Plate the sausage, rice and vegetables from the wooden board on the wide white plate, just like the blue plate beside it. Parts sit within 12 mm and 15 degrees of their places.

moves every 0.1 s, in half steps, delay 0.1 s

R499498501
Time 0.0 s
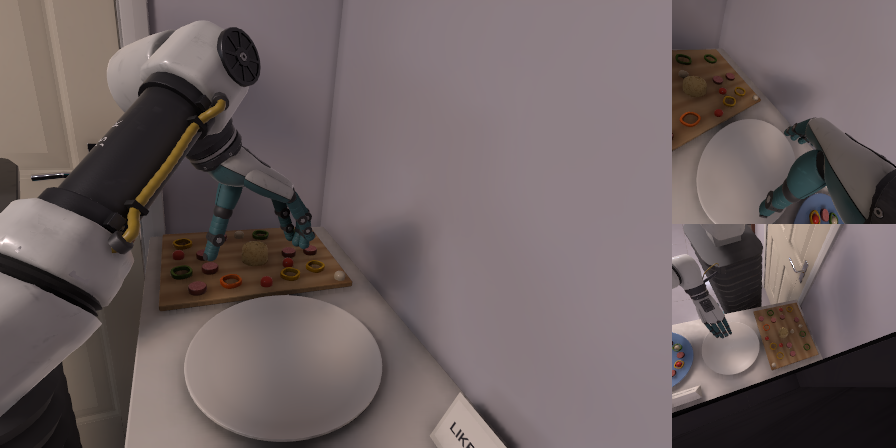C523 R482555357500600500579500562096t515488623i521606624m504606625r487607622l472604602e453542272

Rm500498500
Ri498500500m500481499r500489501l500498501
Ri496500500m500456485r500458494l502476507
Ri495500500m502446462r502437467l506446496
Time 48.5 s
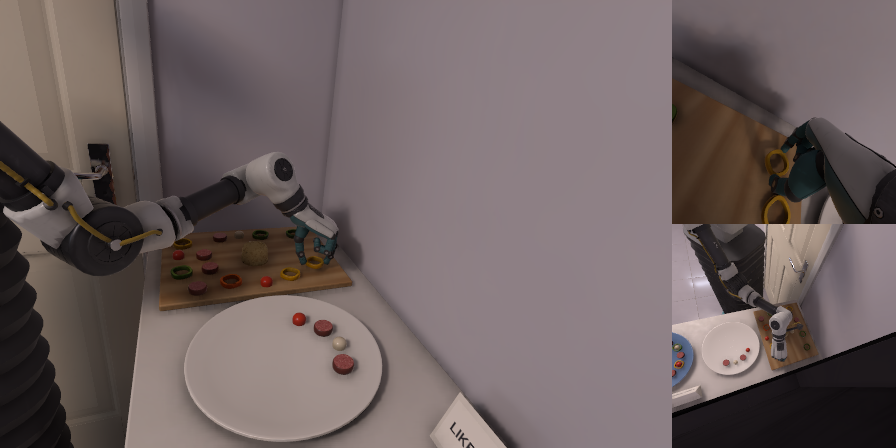C523 R502596426500600500597500522022t515520624i515572625m507543569r490540561l479539555e426560360

R490458399500490500500
R488478382500488500500m500501499r500501499
R488490379500488500500
R487502380499488501500
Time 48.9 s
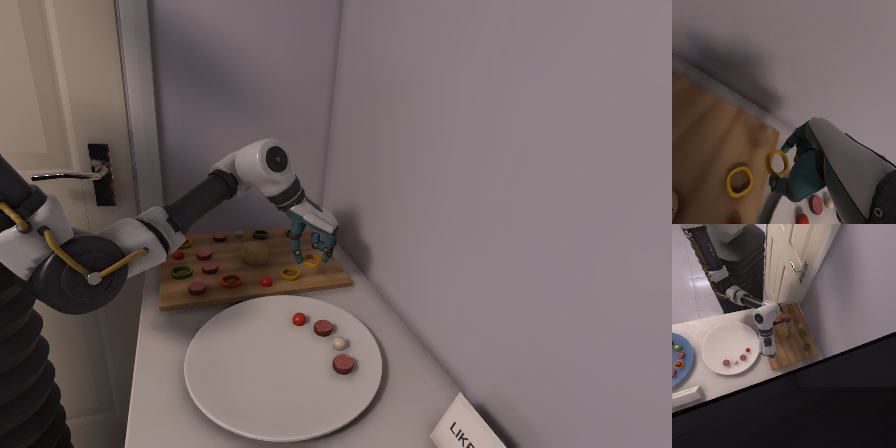C523 R500588409501600500596499528022t515520624i515571625m507544567r490541560l478540554e428565343

R488512385499488501500
R489530403499490501500
R490546426500490500500
R492552458
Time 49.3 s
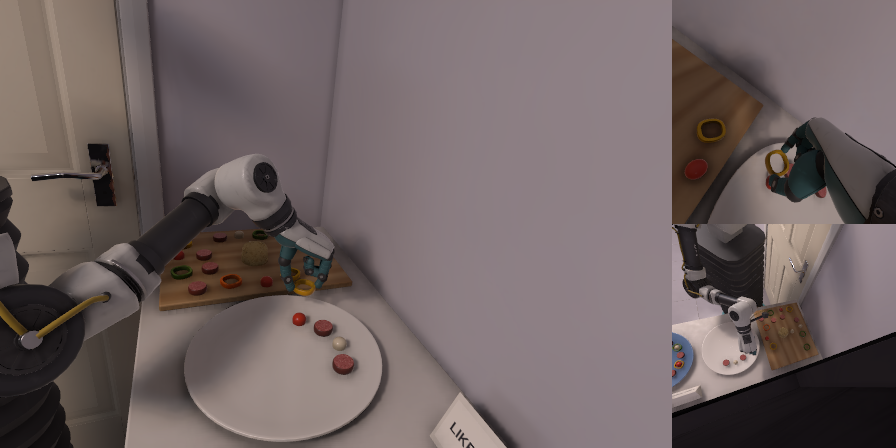C523 R499590387500600500593500536023t515520624i515571625m507544566r490542559l478540553e433564314

R495546486
R499532501
R498520504t500504500i500496500
R500510503t500501500i500499500
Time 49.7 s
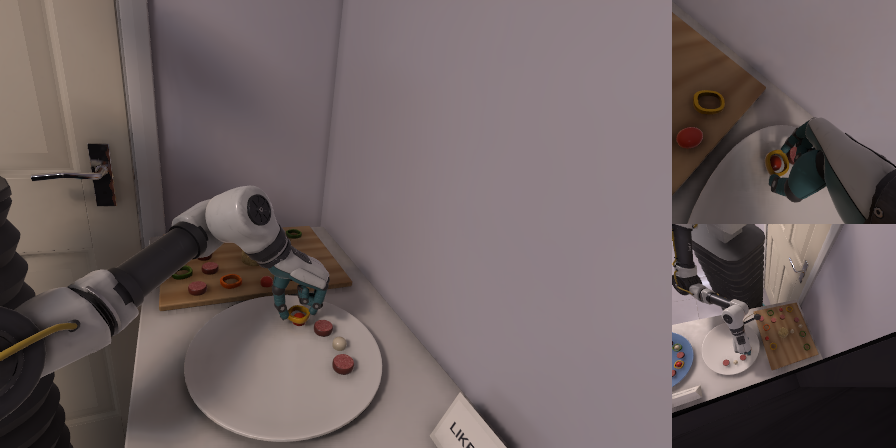C523 R498600382500600500592500538023t515520624i515571625m507544566r490542559l478540553e431564306

R499506501t500499500i500501500
Rt500497500i500503500
Rt500497500i500503500
hold
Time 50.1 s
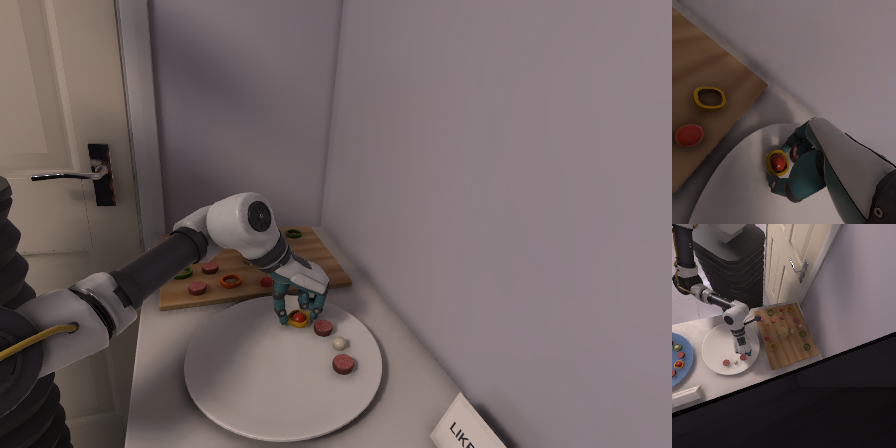C523 R498602382500600500592500538025t515518624i515573625m507544566r490542559l478540553e430564306

Rt500499500i500502500m500499503r500500502l500500502
Ri500502500m500499505r500498503
Rm500500506r500498504
Rl500500502
